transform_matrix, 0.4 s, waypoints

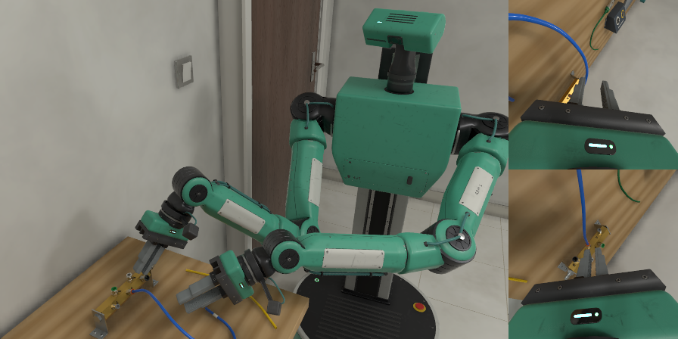R 712 -446 116, 52 -36 -78, 68 -39 63, 9. L 775 -297 131, 60 -72 -35, 39 -11 91, 31. Camera 1265 35 721, -82 -33 -47, -37 93 0
right matrix: 0.527 0.676 0.515 0.712 0.849 -0.387 -0.361 -0.446 -0.045 0.627 -0.777 0.116; gripper: 0.009
left matrix: 0.694 0.390 0.604 0.775 0.688 -0.114 -0.717 -0.297 -0.211 0.914 -0.348 0.131; gripper: 0.031

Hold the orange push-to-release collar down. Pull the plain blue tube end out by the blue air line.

right matrix: 0.534 0.673 0.511 0.712 0.844 -0.397 -0.360 -0.446 -0.040 0.624 -0.781 0.104
left matrix: 0.695 0.390 0.604 0.775 0.688 -0.114 -0.717 -0.296 -0.211 0.914 -0.347 0.118
